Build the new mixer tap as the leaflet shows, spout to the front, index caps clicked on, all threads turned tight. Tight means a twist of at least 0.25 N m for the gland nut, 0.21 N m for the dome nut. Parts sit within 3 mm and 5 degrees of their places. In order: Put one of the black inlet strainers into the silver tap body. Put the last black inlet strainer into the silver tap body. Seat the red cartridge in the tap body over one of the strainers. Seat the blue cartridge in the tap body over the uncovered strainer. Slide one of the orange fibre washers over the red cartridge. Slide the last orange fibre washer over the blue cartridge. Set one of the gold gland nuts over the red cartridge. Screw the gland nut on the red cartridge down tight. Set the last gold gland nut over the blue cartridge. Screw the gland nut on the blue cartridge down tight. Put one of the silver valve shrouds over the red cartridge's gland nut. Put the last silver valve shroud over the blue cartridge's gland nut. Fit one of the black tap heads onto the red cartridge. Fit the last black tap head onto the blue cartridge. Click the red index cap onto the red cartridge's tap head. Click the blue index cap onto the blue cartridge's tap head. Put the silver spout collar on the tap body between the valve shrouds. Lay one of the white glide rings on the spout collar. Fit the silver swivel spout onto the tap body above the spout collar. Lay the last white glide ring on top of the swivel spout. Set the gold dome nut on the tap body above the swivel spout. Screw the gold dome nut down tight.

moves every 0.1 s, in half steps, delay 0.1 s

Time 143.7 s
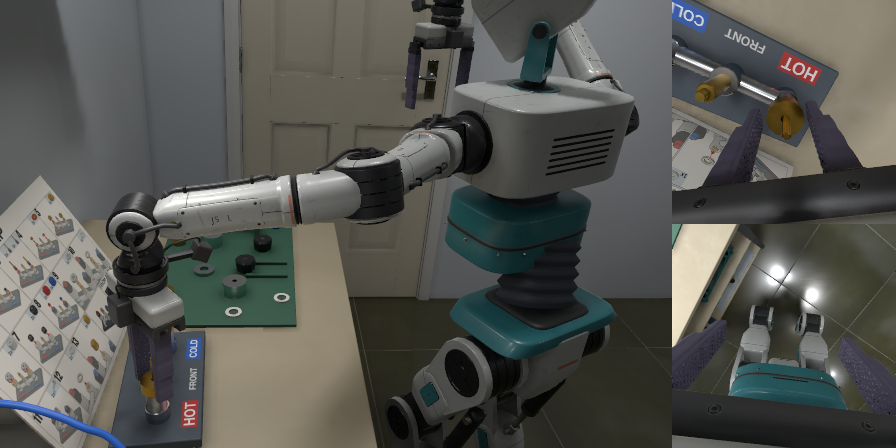C527 R564588575500600500586500550128e631533607 L445656414500600500583500445050e518577426

L502500500500384500500e496486503
L502500500500384500500
L500500500500384500500
L500500500500386500500
L500500500500386498500
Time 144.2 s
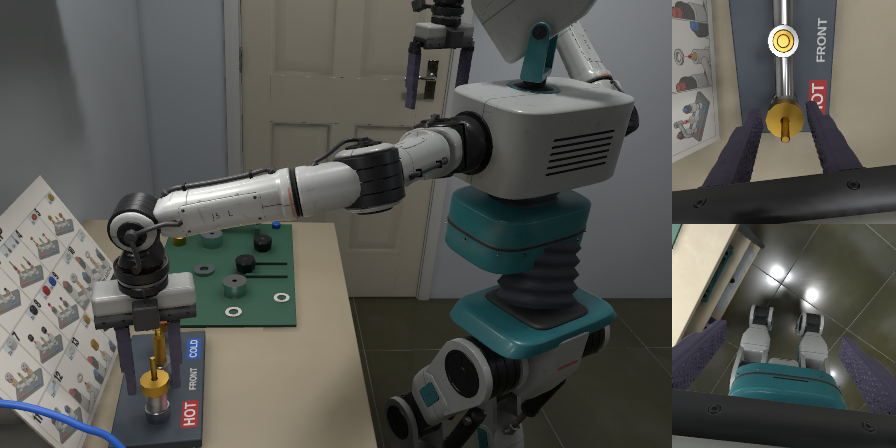C527 R564588575500600500586500550128e631533607 L445656414500600500592500540050e518574427

L500500500500384500500e495480507
L500500500500384500500
L500500500500384500500
L500500500500384500500
L500500500500386500500
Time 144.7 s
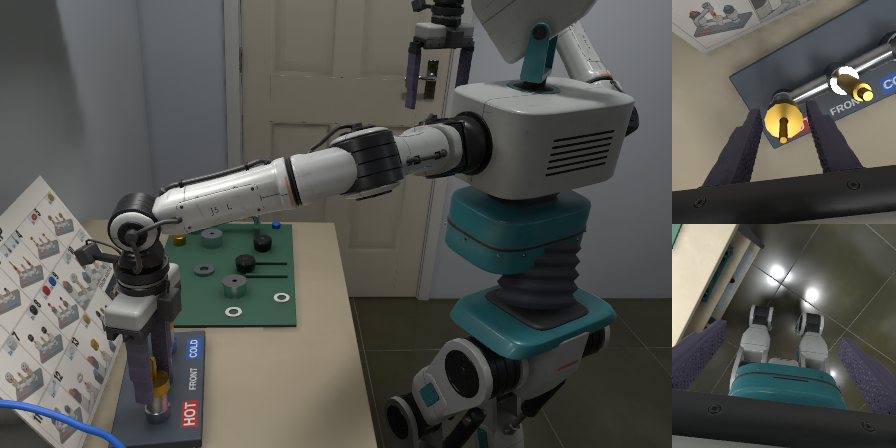C527 R564588575500600500586500550128e631533607 L445656414500600500505500600050e516570428

L500500500500386500500
L500500500500384500500
L500500500500384500500e490480512
L500500500500384500500
L500500500500384500500
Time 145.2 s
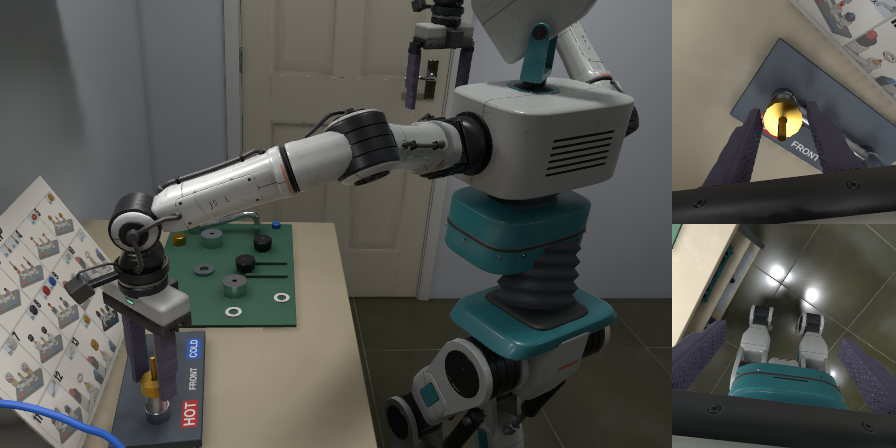C527 R564588575500600500586500550128e631533607 L445656414500600500413500549050e515565431

L500500500500384500500
L500500500500386500500
L502500500500386500500
L502500500500384500500e487476519
L500500500500384500500
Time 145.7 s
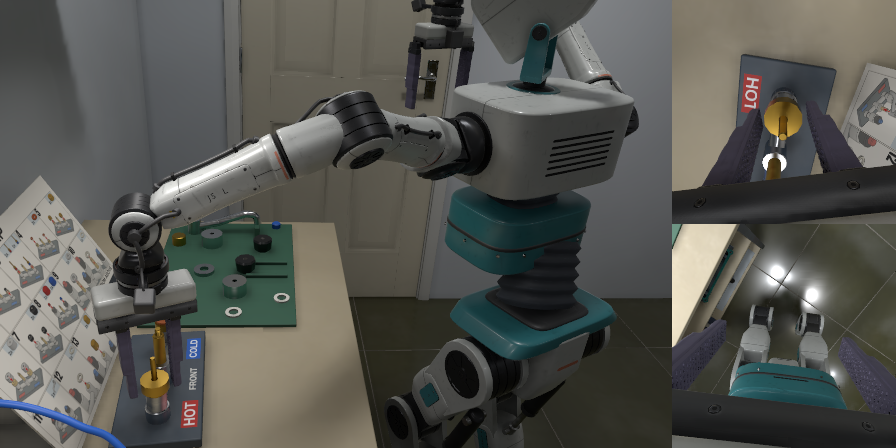C527 R564587575500600500586500550128e631533607 L445656414500600500424500435050e511559435

L498500500498384500500
L500500500500394500460
L500500500500434500460
L500500500500478500460
L500500502500498500460
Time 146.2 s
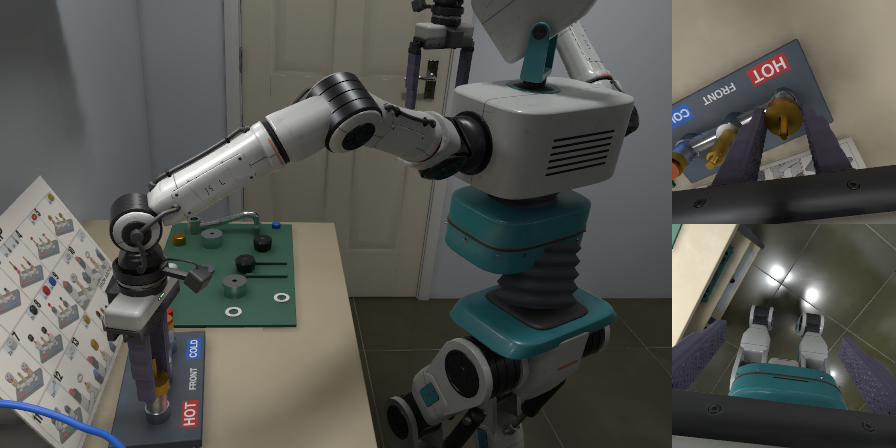C527 R564588575500600500586500550128e631533607 L445656414500600500488500401039e508557439

hold
hold
L500500500500550500500
L500500500500598500500
L500500500500614500500
L500500500500616500500
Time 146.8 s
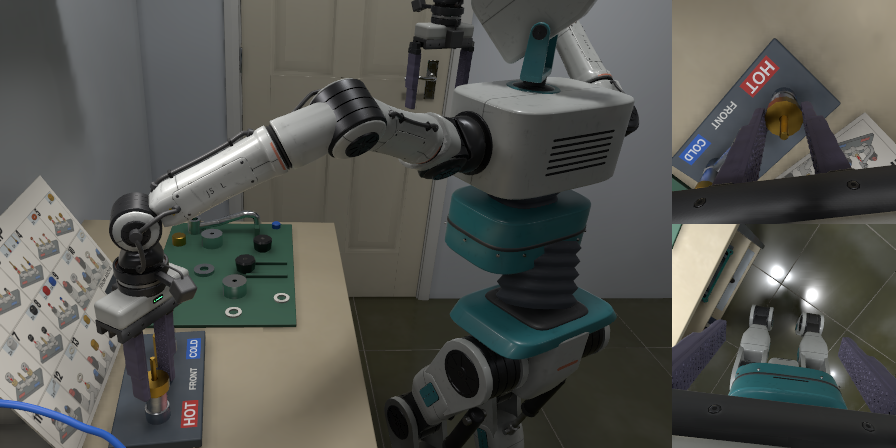C527 R564588575500600500586500550128e631533607 L445656414500600500443500418039e510558437

L500500500502616500500
L498500500502616500500e510516488
L498500500502614500500
L498500500502614500500
L498500500502616500500
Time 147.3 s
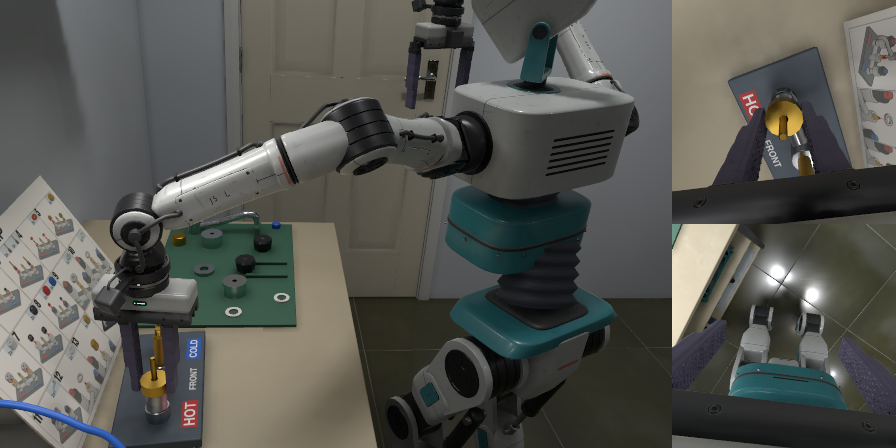C527 R564588575500600500586500550128e631533607 L445656414500600499401500514039e513563432

L498500500502616500500
L498500500500616500500
L496500501500616500500
L496500501500616500500
L496500501500614500500
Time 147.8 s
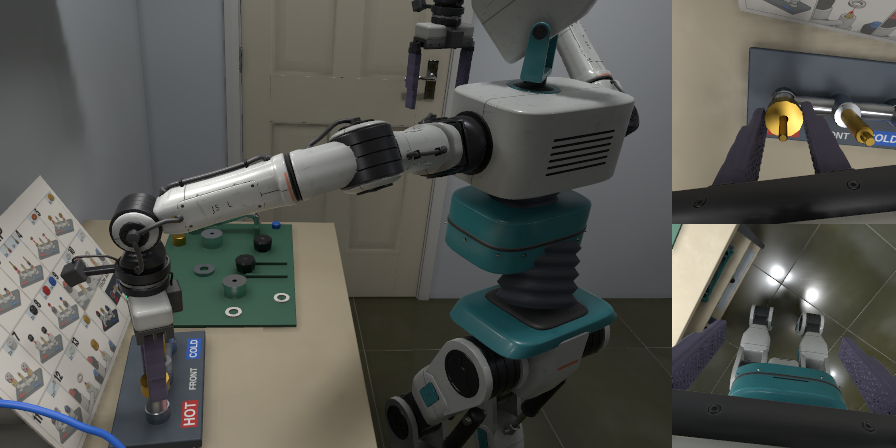C527 R564588575500600500586500550128e631533607 L445656414500600500469500595039e516568429

L496500501502614500500e500512498
L496500501502616500500
L496500501500616500500
L496500503502616500500
L496500503502616500500
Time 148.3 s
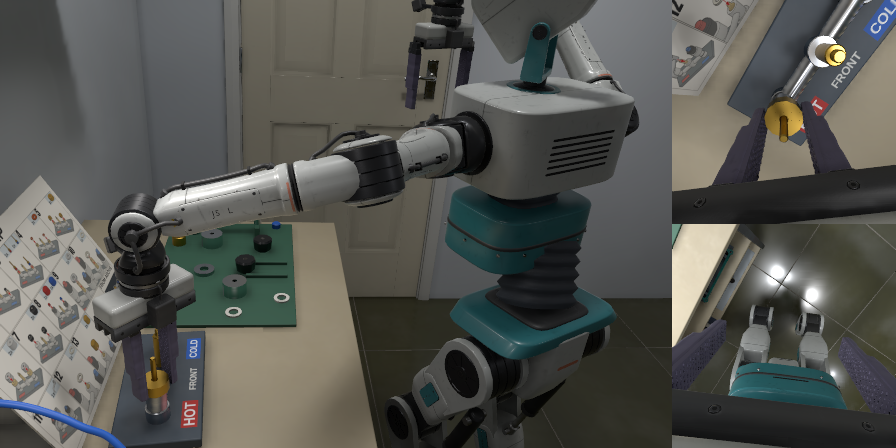C527 R564588575500600500586500550128e631533607 L445656414500600500571500571039e517572428

L496500503502616500500
L496500503502616500500
L496500503502616500500
L496500503502616500500
L498500502502614498500
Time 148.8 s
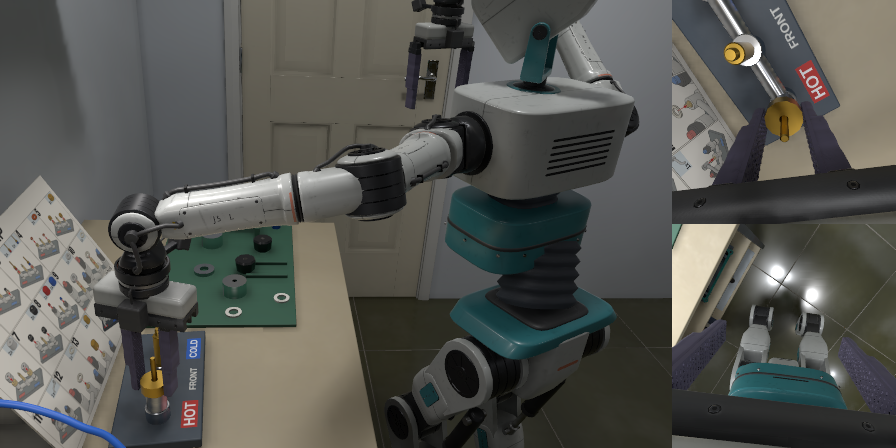C527 R564588575500600500586500550128e631533607 L445656414500600500595500468039e518576426

L498500502502614498500
L498500502500608498500
L498500502500568500500
L498500502500524500500
hold
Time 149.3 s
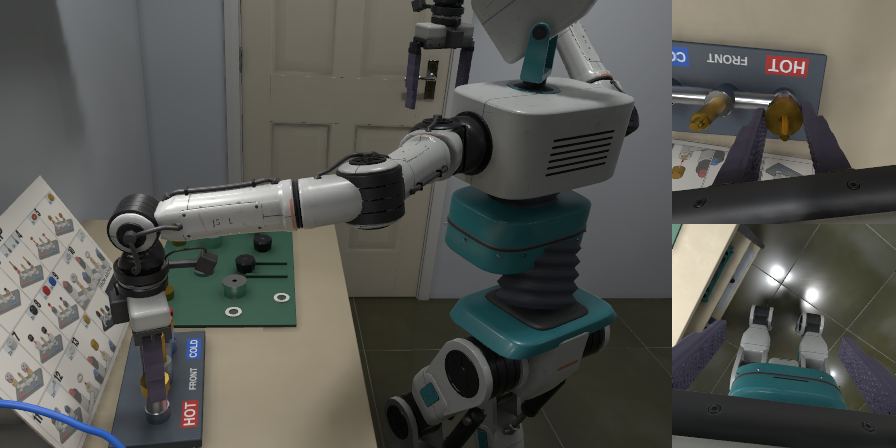C527 R564588575500600500586500550128e631533607 L445656414500600500539500408039e518579426

hold
L498500502500500500511
hold
hold
hold
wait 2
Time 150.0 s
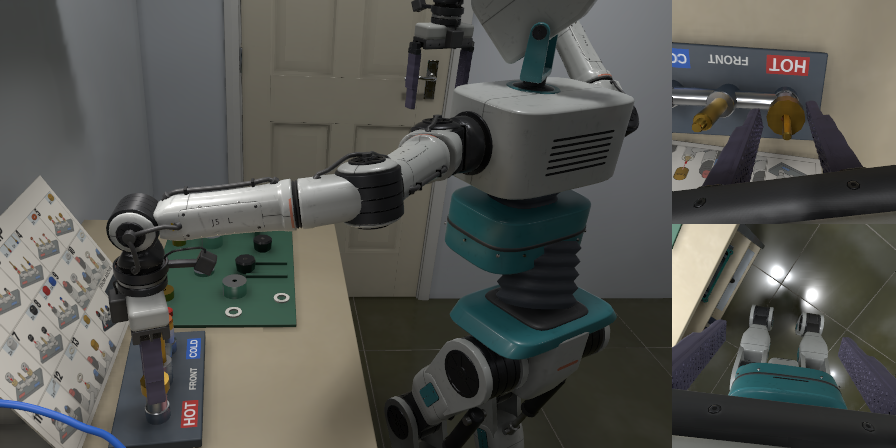C527 R564588575500600500586500550128e631533607 L445656414500600500538500408050e518579426

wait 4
L502500498
hold
hold
hold
L500500500500450500500e496488503
L500500500500400500500
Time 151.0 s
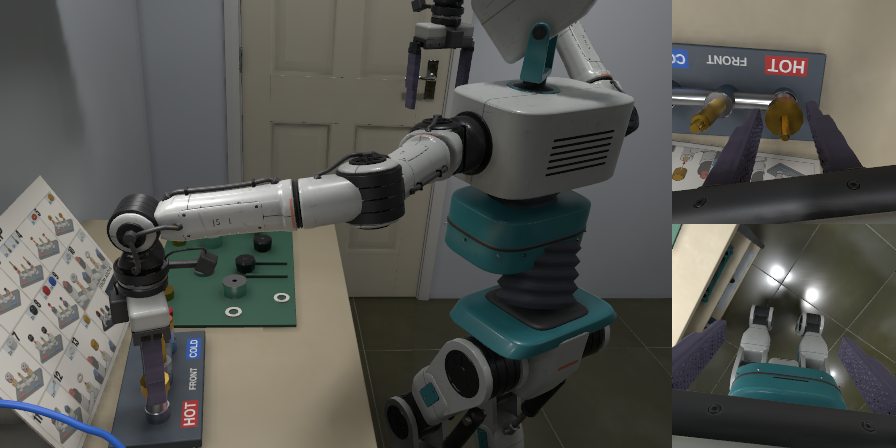C527 R564588575500600500586500550128e631533607 L445656414500600500543500410050e518579426

L500500500500386500500
L500500500500386500500
L500500500500384500500
L500500500500384500500
L500500500500384500500
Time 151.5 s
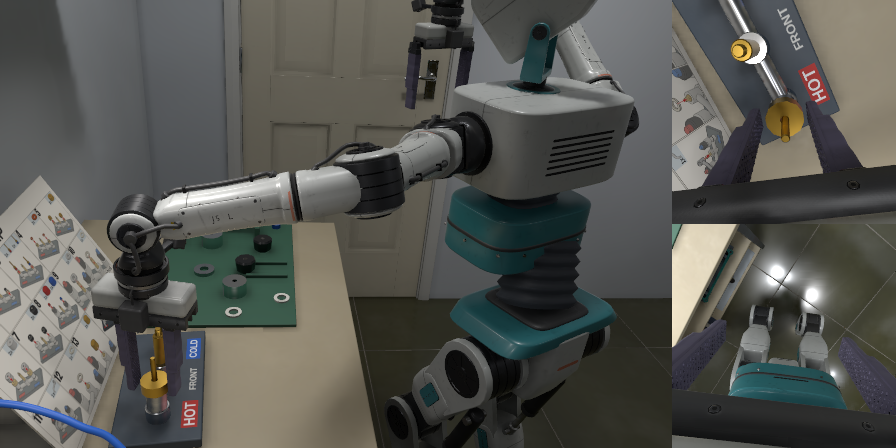C527 R564588575500600500586500550128e631533607 L445656414500600500600500508050e518575427

L500500500500384500500
L500500500500384498500
L500500500500386500500e493484505
L500500500500386500500
L502500500500384500500
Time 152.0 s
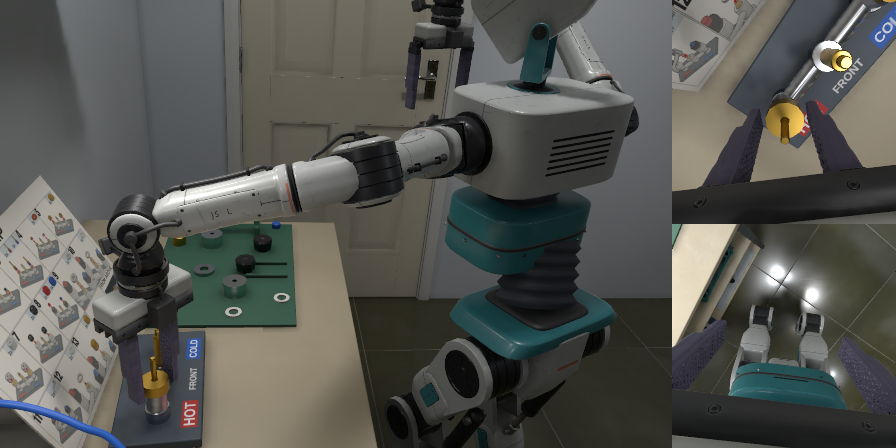C527 R564588575500600500586500550128e631533607 L445656414500600500548500588050e517572428

L500500500500384500500
L500500500500384500500
L500500500500384500500e492480510
L500500500500384500500
L500500500500386500500
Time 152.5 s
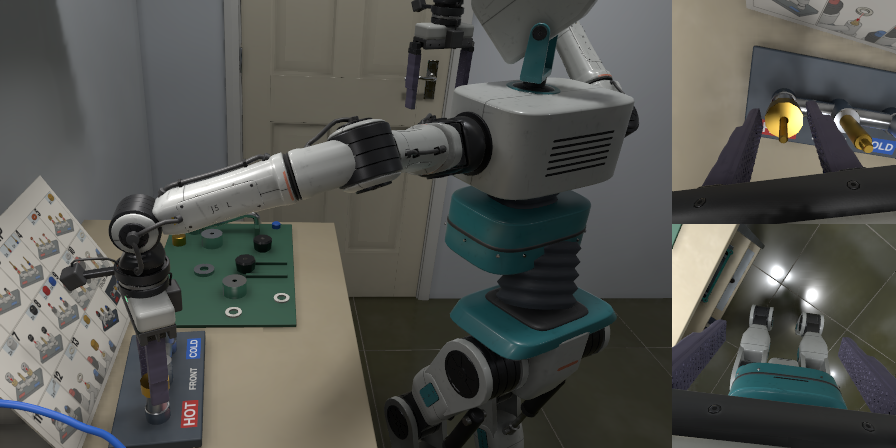C527 R564588575500600500586500550128e631533607 L445656414500600500442500582050e516568429

L500500500500386500500
L500500500500384500500
L500500502500384500500
L500500502500384500500e487480515
L500500500500384500500
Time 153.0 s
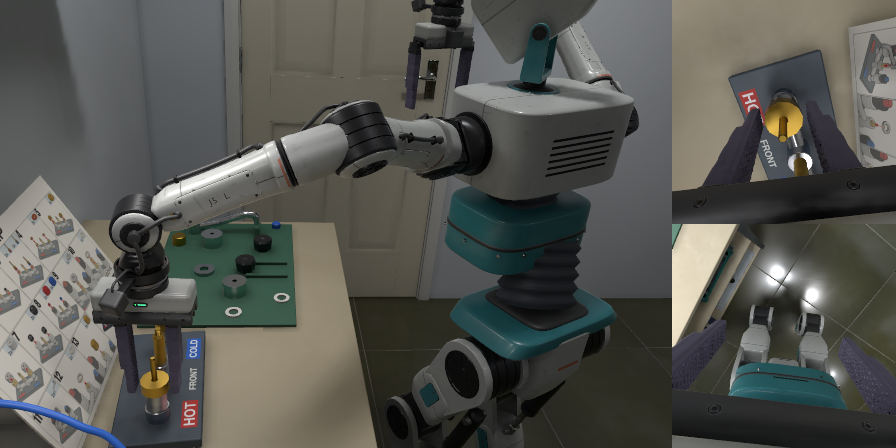C527 R564588575500600500586500550128e631533607 L445656414500600500401500485050e513563432

L500500498500386500500
L500500500500386500500
L500500500500384500500
L500500500498392500460e486480521
L500500500498434500460
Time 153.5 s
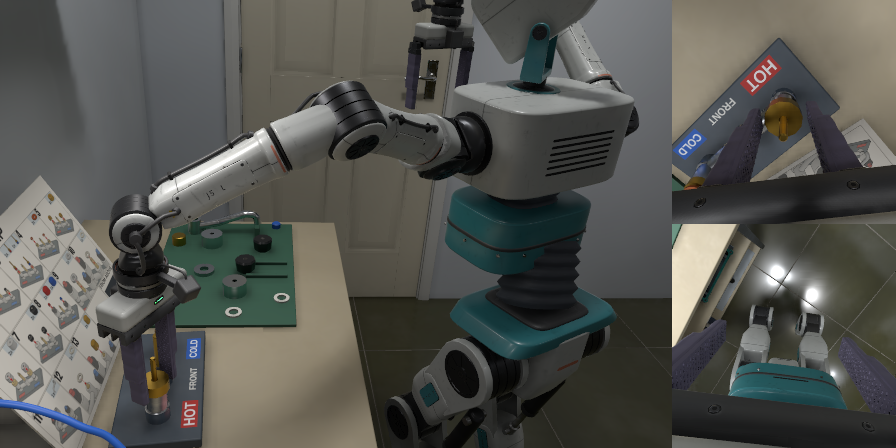C527 R564588575500600500586500550128e631533607 L445656414500600500469500405050e510559437

L500500500500478500460
L500500500500498500460
L500500500500500500490
L500500500500500500490
L502500500500500500490
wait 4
L500500500500548500500
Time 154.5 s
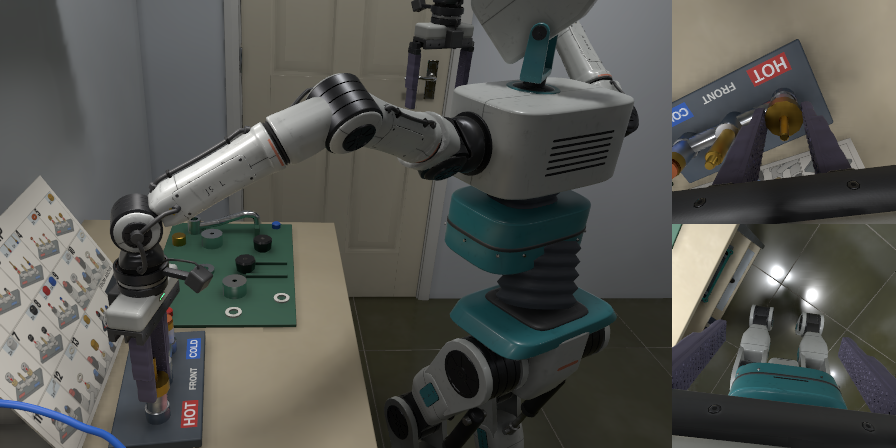C527 R564588575500600500586500550128e631533607 L445656414500600500488500401039e508557439

L500500500500594500500
L500500500502606500500
L500500500502606500500
L500500500502608500500
L500500498502608500500
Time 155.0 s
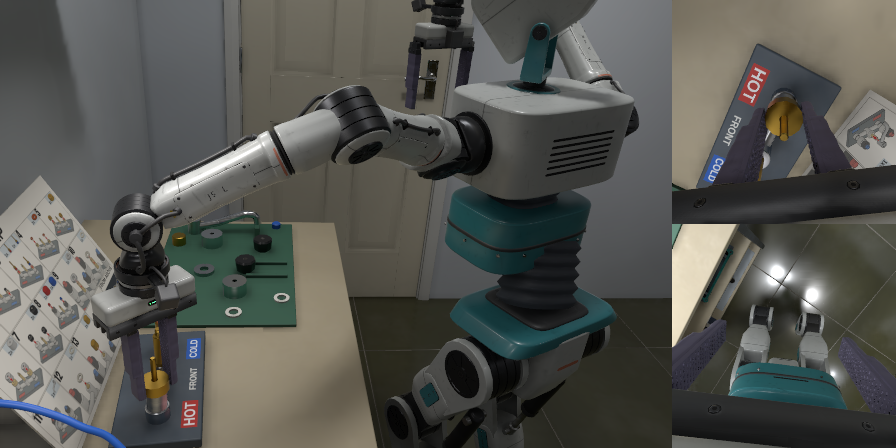C527 R564588575500600500586500550128e631533607 L445656414500600499423499436039e511560435

L500500498502608500500e506516489
L500500498502606500500
L500500498500606500500
L498500498500608500500
L498500498500608500500
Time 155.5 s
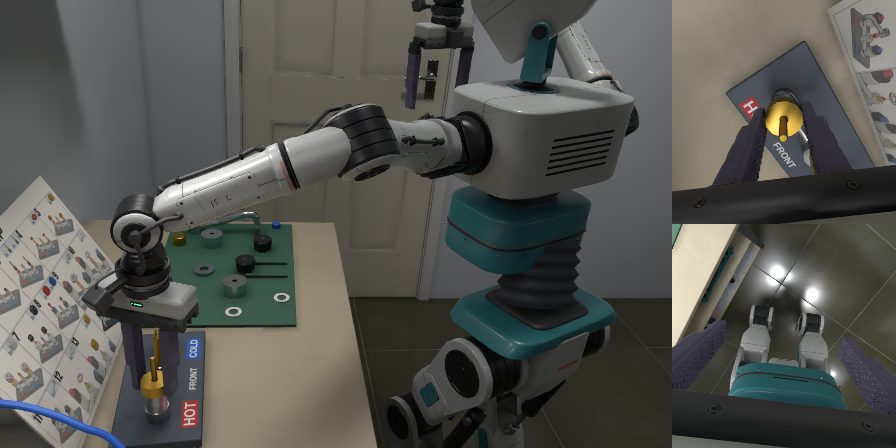C527 R564588575500600500586500550128e631533607 L445656414499600500406500534039e515565431

L498500498500608500500
L498500498500608500500
L498500498500608500500
L498500500500608500500
L498500500500608500500
